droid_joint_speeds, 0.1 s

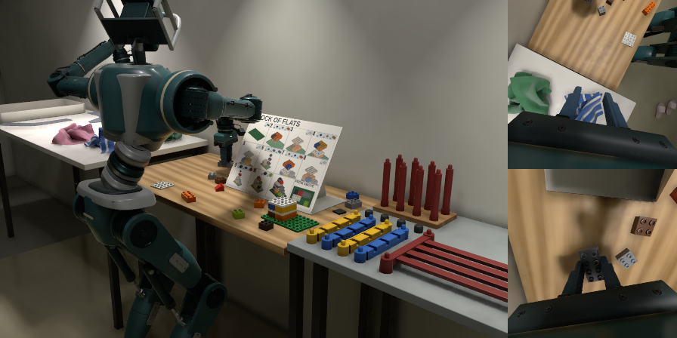R joints 78 -11 -95 57 -98 82 -39, 468 122 57, 0 0 -100, -95 -31 0, 30. L joints 98 102 -70 98 114 -113 -70, 285 501 322, 9 -33 -94, -97 -24 -1, 40. Torso joints 338. Base. Camera -785 -1367 584, 66 70 -28, 73 -69 -1

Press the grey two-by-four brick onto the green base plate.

[0.25, 0.42, 0.13, 1.17, 0.11, 0.26, 0.71, 1.00, 0.00, 0.00, 0.00, 0.00, 0.00, 0.00, 0.00, 0.63, 0.000, 0.000, 0.000, 0.00]
